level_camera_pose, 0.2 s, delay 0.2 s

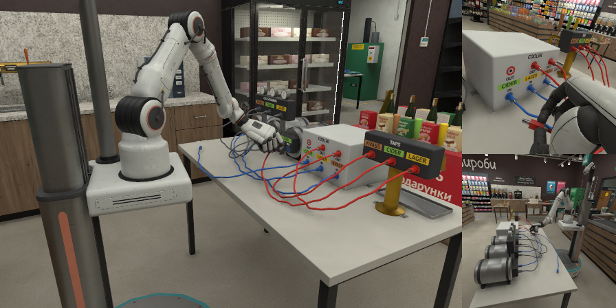R 183 451 1370, 32 91 27, 81 -12 -58, 0, tips 23 57 153, 26 87 156, 9 64 89, -14 61 80, -31 59 72. Base. Camera 1362, 0 32 95, 100 1 0
R546613592532591527581488442000t500500500i500500500m500500500r500500500l500500500 B500500500

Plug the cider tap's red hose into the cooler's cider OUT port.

R559608590541590512560483421000t506525484i504474485l501500500
